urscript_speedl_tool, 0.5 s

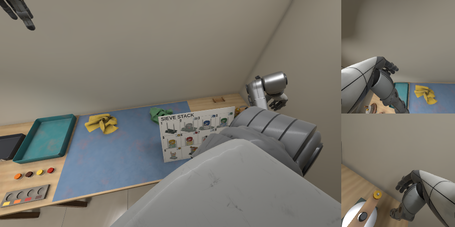R 553 550 482, 0 100 0, 98 0 18, 55, tips 13 15 134, 25 87 135, 7 87 135, -11 87 131. L -396 113 426, 0 100 0, 69 0 -73, 104, tips 9 10 133, 25 -112 135, 6 -113 135, -11 -113 131. Base. Head -43 52. Camera 783, 0 79 62, 100 0 0

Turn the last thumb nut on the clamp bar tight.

speedl(in_tool([-0.137, -0.012, -0.084, -0.01, 0.00, -0.35]), a=5) # right
rq_move(110) # right
set_thumb([0.000, 0.000, 0.000]) # right
set_index([0.000, 0.000, 0.000]) # right
set_middle([0.000, 0.000, 0.000]) # right
set_ring([0.000, 0.000, 0.000]) # right
speedl(in_tool([-0.001, 0.001, 0.000, 0.00, 0.00, 0.00]), a=5) # left
rq_move(0) # left
set_thumb([0.000, 0.000, 0.000]) # left
set_index([0.000, 0.000, 0.000]) # left
set_middle([0.000, 0.000, 0.000]) # left
set_ring([0.000, 0.000, 0.000]) # left
set_base([0.000, 0.000, 0.000])
set_head([0.00, 0.00])
